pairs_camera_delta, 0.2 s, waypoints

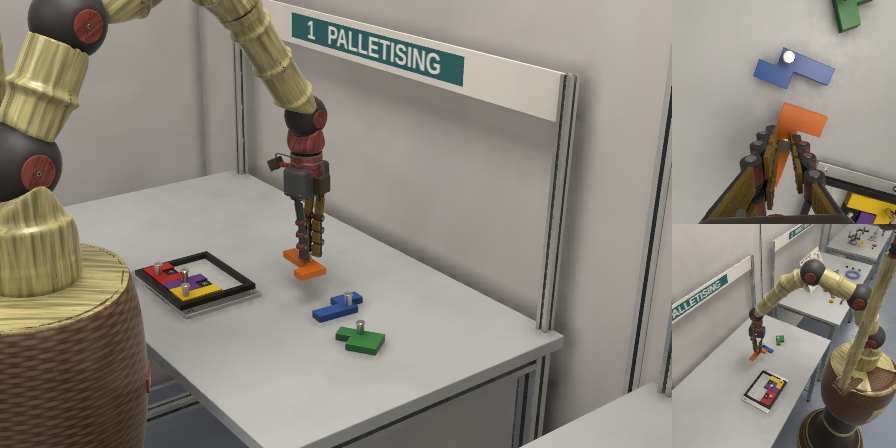R -57 49 1942, 0 92 38, -57 32 -76, 15. Base. Camera 888, 1 -93 -38

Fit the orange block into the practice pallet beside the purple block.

position x=-55 y=-7 z=+12 rotation rx=-0.4 ry=-0.7 rz=+0.3 grip=-7 | base forward=+0 left=+0 turn_left=+0.0
